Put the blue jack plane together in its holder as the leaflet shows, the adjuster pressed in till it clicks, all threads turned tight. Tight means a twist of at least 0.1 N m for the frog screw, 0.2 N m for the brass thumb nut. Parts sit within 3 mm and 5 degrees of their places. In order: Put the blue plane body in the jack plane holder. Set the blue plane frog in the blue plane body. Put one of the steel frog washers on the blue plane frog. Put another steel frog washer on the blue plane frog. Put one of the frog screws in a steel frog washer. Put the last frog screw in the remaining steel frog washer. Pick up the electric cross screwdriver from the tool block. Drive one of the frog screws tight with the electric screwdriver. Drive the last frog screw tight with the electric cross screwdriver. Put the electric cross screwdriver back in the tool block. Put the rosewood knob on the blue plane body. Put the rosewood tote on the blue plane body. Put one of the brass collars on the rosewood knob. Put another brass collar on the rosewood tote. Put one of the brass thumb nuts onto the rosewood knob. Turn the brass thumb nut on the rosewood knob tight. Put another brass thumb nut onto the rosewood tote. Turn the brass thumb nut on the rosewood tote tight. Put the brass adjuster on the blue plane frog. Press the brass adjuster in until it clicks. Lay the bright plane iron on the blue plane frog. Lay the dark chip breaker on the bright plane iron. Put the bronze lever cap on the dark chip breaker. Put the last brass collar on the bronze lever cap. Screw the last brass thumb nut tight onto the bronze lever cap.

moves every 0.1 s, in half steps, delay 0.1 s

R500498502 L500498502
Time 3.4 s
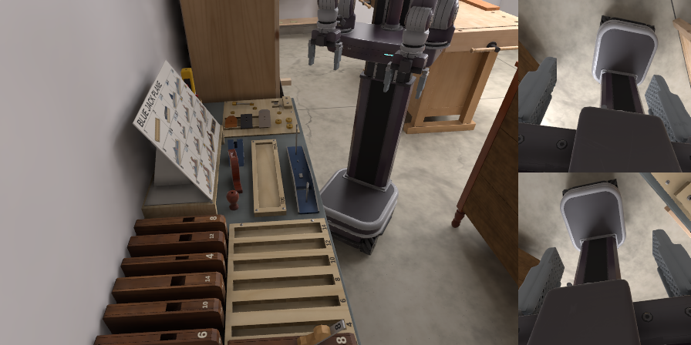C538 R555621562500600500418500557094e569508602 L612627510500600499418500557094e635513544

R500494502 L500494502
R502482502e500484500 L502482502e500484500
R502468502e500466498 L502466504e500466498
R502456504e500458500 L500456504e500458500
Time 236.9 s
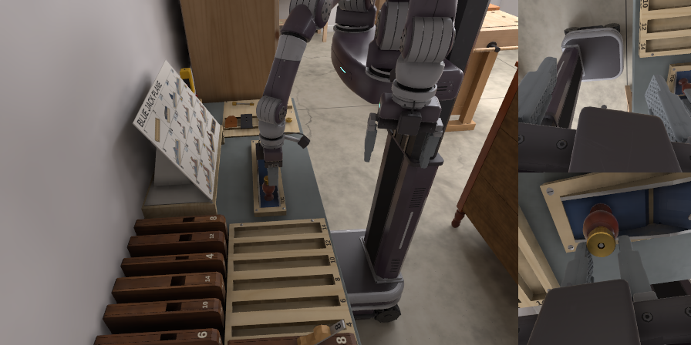C538 R501660440499600500495500600029e527552480 L563601383499600500403499524094e570485419

R474500501
R508502499
R518500500
hold
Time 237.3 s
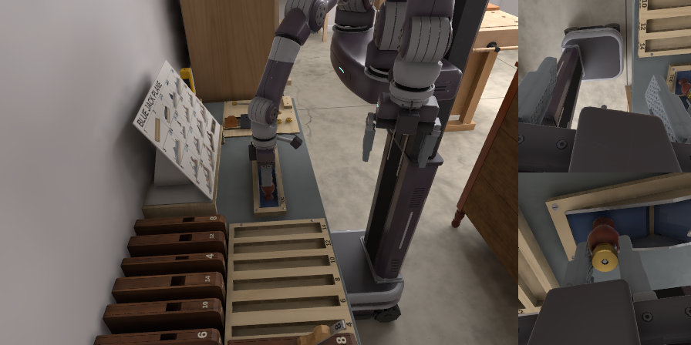C538 R499660440500600500495500600029e527553480 L562601384500600500403500524094e570485419

hold
hold
R500498502500500500471
hold
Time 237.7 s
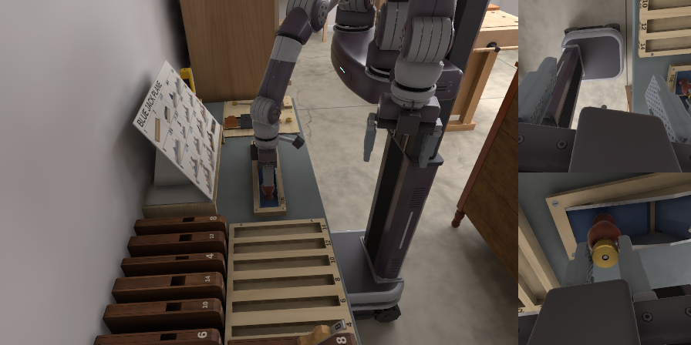C538 R499660440500600500495500600026e527553480 L562601383500600500403500524094e570485419

hold
hold
R502498502500504500500
R502498502500522500500
R502498502500542500500
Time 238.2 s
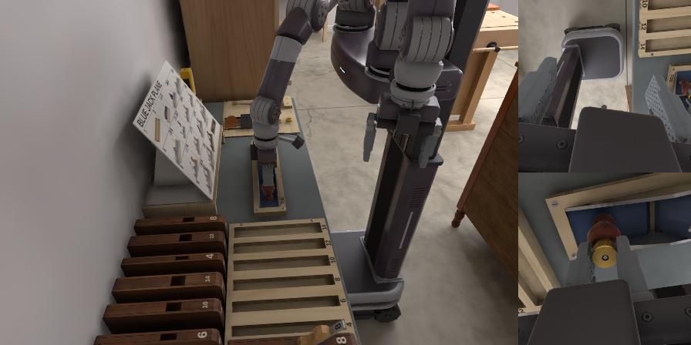C538 R499660440500600500498500600025e527553480 L562601384500600500403500524094e570485419

R500498502500552500500
R500498502498552500500
R500498502498540500500
R502498502500480500500
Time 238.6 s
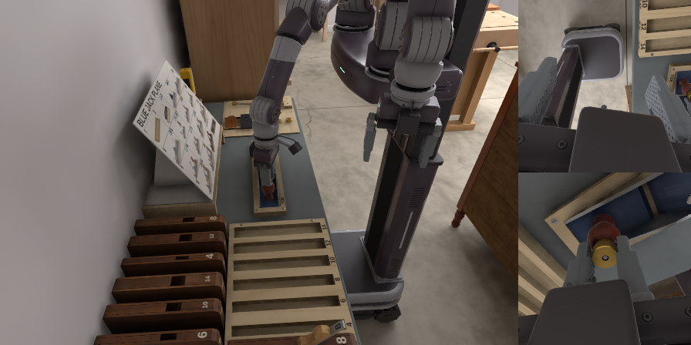C538 R499660440500600500536500593026e527553481 L562601384500600500403500524094e570485419

hold
hold
hold
hold
R500498502500500500513
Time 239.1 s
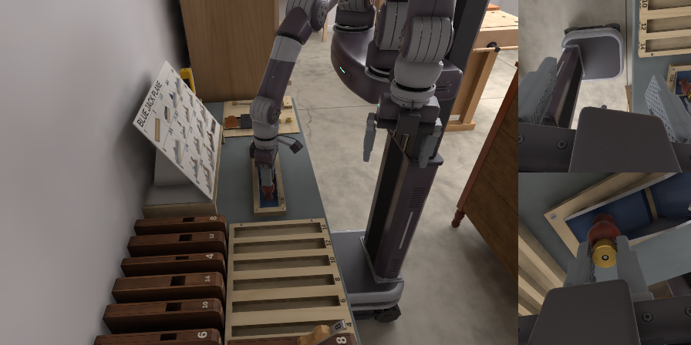C538 R499660440500600500522500598025e527553480 L562601383500600500403500524094e570485419

hold
hold
hold
R502488502
R502470502
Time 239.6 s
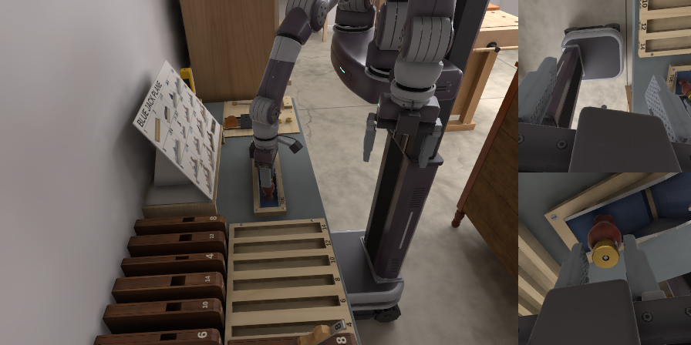C538 R499660440500600500522500598038e527553480 L562601383500600500403500524094e570485419

R503460510
R504458520
R506458540
R511456563502498500500
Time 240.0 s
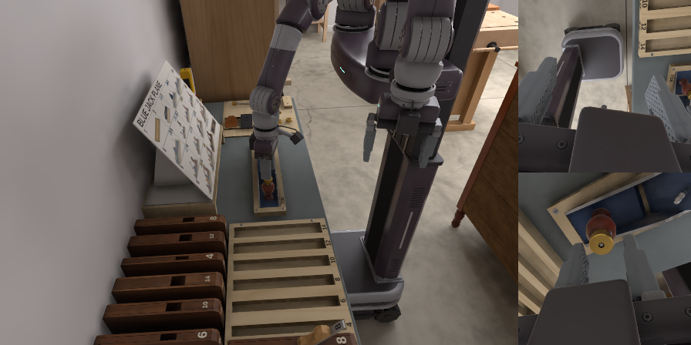C538 R500652442500600500522500598038e527541483 L562601383500600500403500524094e570485419

R515460585502492500500
R516464597502488498500
R519470603502484498500
R521480604502480500500
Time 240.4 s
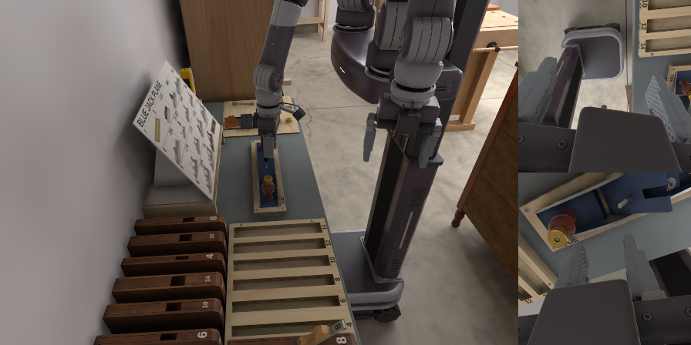C538 R502643461500600500515500599038e526526492 L562601384500600500403500524094e570485419

R521488606502480500500
R521496606502482498500
R521502606502484498500
R521508606502486500500
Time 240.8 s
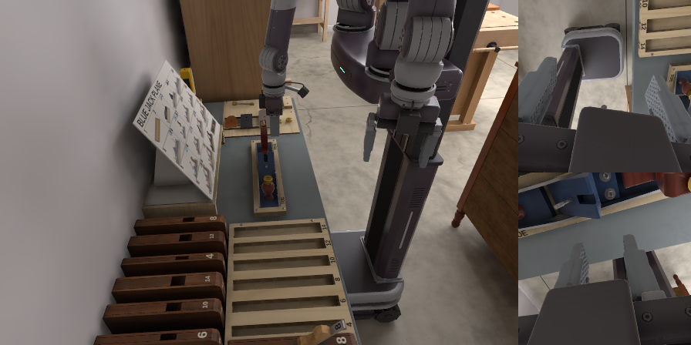C538 R506641484500600500501500600038e524518504 L562601383500600500403500524094e570485419

R523514604502490500500
R523520606502492500500
R521524604500494500500
R523530602500496500500e502526574 Le500500498
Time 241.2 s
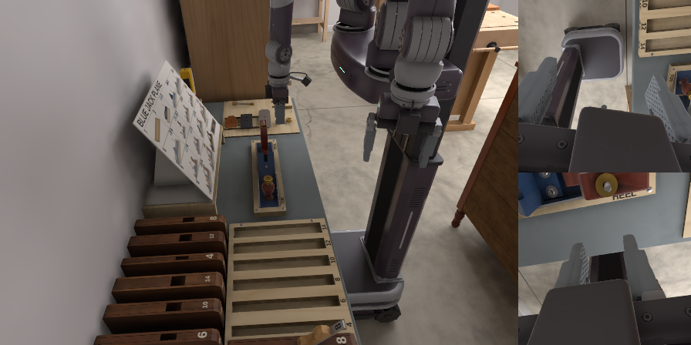C538 R511645507500600500493500600038e518519515 L562601384500600500403500524094e570485419

R520534596
R518536597502502500500
R518540597502506500500
R518544593502508500500
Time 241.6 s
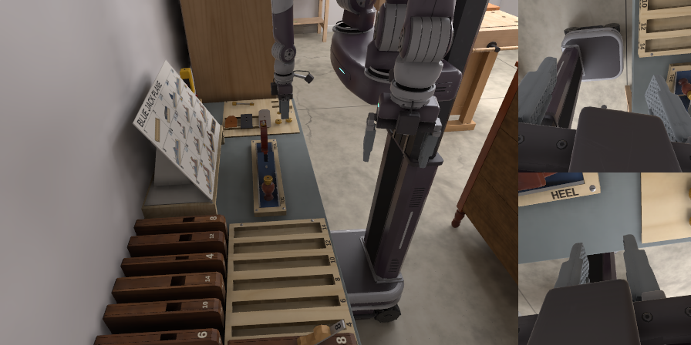C538 R514652526500600500493500600038e522525530 L562601383500600500403500524094e570485418

R515546591502512500500
R513548591502516502500
R511548587502520502500
R508544580502524500500
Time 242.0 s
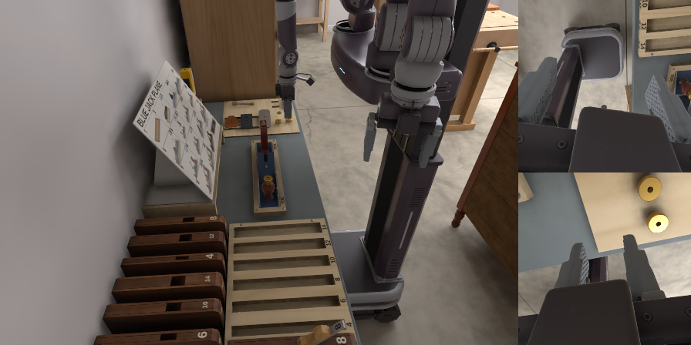C538 R519664549500600499504501600038e526539551 L562601384500600500403499524094e570485418

R507538566502524500500
R505524546502520502500
R501510526504512502500
R499504512504506500500
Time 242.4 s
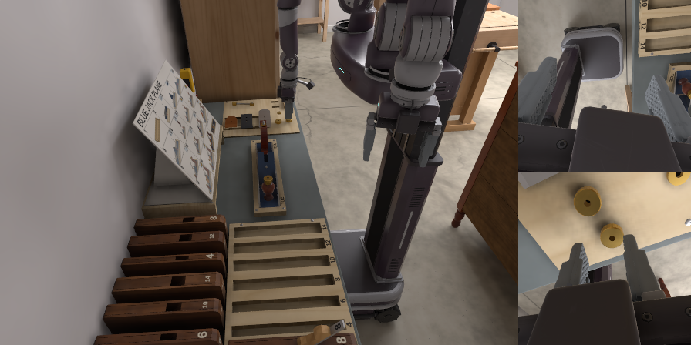C538 R520672561500600499520501598038e528545560 L562601384500600500403500524094e570485418

R498500504502502500500
hold
hold
R498502502
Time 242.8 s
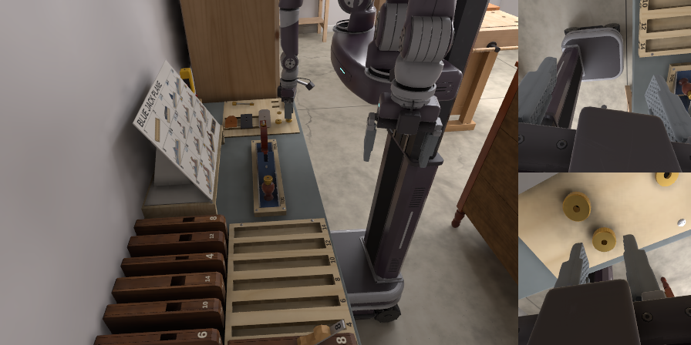C538 R520672562500600500521500598038e529546560 L562601384500600500403500524094e570485418

R498506502
R498510500
R500510500
R500510500
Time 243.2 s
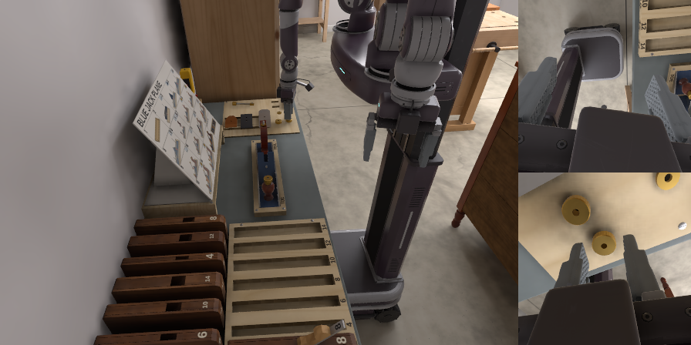C538 R520674562500600500521500598038e529547560 L562601384500600500403500524094e570485418

R500510500
R500510500
R500510502
R502510502
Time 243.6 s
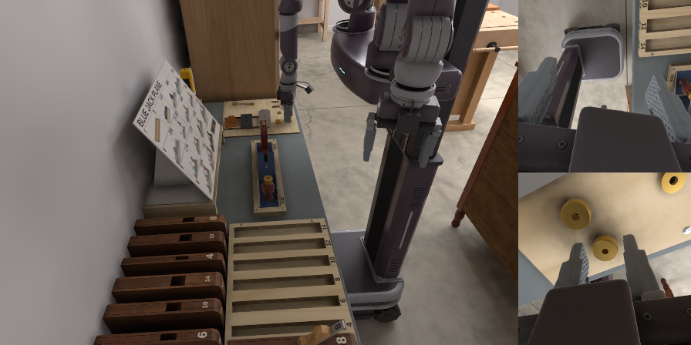C538 R520676562500600500521500598038e529549560 L562601384500600500403500524094e570485418

R500510500
R500508500
R500506500
R500506502
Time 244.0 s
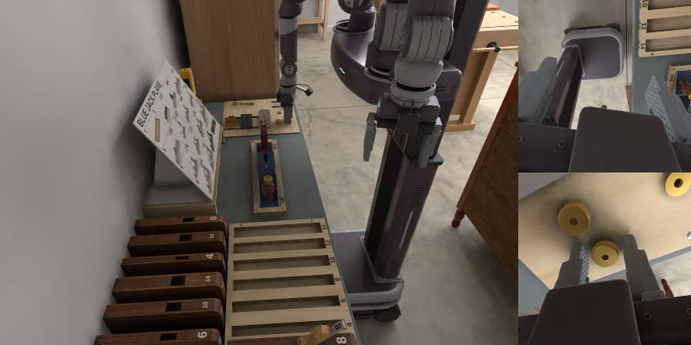C538 R520678562500600500521500598038e529552560 L562601384500600500403500524094e570485418

R502506502
R502504500
R500506500
hold
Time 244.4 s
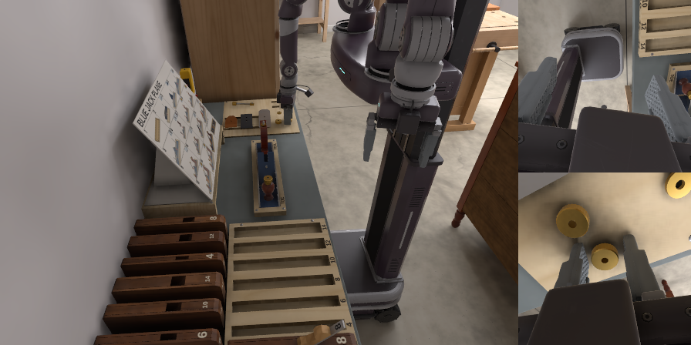C538 R520679562500600500521500598038e529553560 L562601384500600500403500524094e570485418

R500500500
hold
R500500502
hold
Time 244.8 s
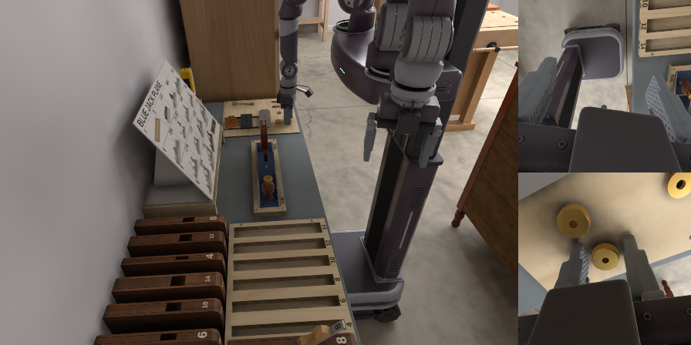C538 R520679562500600500521500598038e529553560 L562601384500600500403500524094e570485418

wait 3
R502498500
hold
R500498502
hold
hold
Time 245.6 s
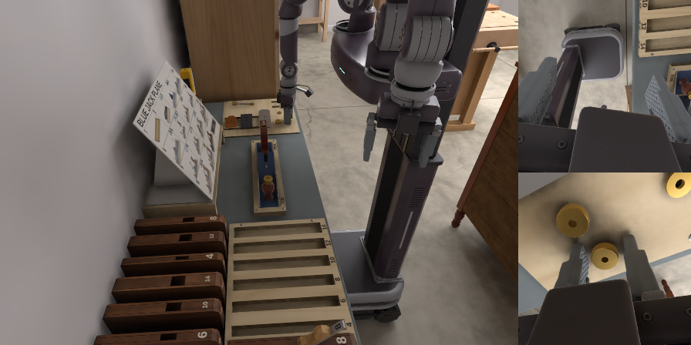C538 R520679562500600500521500598038e529553560 L562601384500600500403500524094e570485418

R500500500500500500494
hold
hold
R500498500500500500494
hold
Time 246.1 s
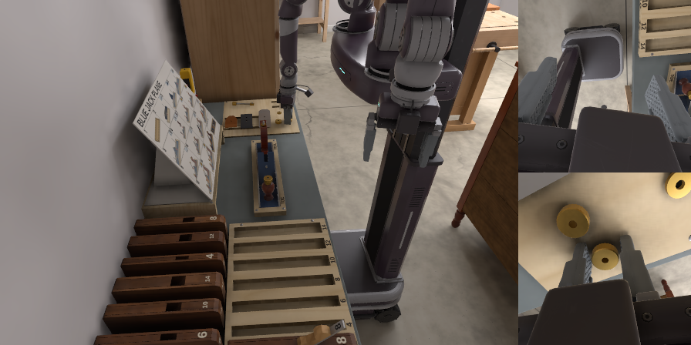C538 R520679562500600500521500598027e529553559 L562601384500600500403500524094e570485418

R502500502500500500494
R502500502
hold
hold
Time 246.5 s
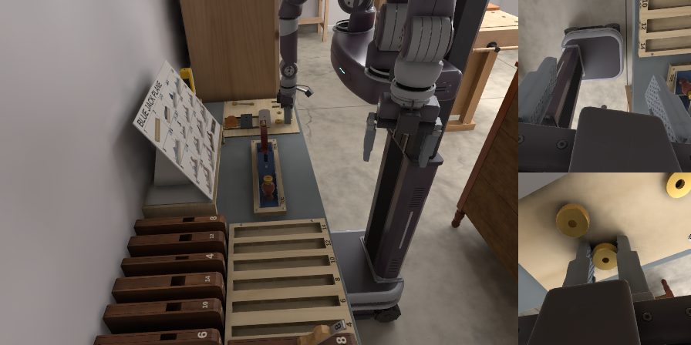C538 R520679562500600500521500598026e529553560 L562601384500600500403500524094e570485418

hold
R500480500
R500458498
R497442488
R491432475
